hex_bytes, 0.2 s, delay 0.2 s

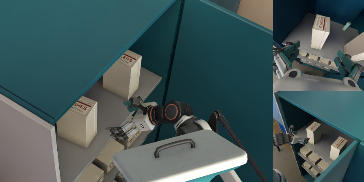R 29 1256 929, -71 62 32, 42 1 91, 120. Camera 1453, 6 76 64, 100 -7 0

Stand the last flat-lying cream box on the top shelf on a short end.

done
